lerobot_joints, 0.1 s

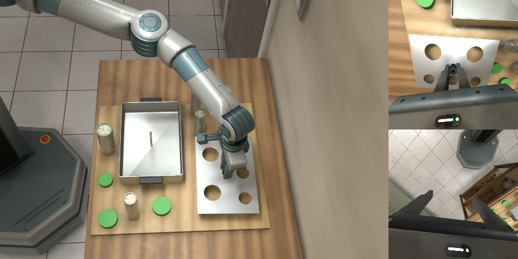R joints 111 58 -89 129 -69 98 -108, 441 -280 321, 0 0 -100, 0 100 0, 128. L joints 83 33 -94 39 -88 81 -114, 783 442 73, 0 0 -100, -87 50 0, 21. Torso joints 738. Base. Camera 1124 -74 1252, -37 39 -85, 68 73 4
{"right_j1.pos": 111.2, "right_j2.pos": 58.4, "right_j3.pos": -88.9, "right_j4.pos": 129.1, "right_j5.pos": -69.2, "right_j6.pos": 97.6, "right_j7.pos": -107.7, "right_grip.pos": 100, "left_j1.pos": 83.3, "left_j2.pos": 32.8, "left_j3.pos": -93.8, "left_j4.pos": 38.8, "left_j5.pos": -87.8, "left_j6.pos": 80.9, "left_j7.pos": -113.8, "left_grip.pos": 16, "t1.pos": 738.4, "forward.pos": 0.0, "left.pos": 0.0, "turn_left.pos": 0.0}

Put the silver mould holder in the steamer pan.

{"right_j1.pos": 111.2, "right_j2.pos": 58.5, "right_j3.pos": -88.9, "right_j4.pos": 129.2, "right_j5.pos": -69.2, "right_j6.pos": 97.6, "right_j7.pos": -107.7, "right_grip.pos": 100, "left_j1.pos": 85.5, "left_j2.pos": 33.8, "left_j3.pos": -93.8, "left_j4.pos": 41.0, "left_j5.pos": -87.8, "left_j6.pos": 82.9, "left_j7.pos": -112.6, "left_grip.pos": 1, "t1.pos": 738.6, "forward.pos": 0.1, "left.pos": -0.1, "turn_left.pos": 0.0}
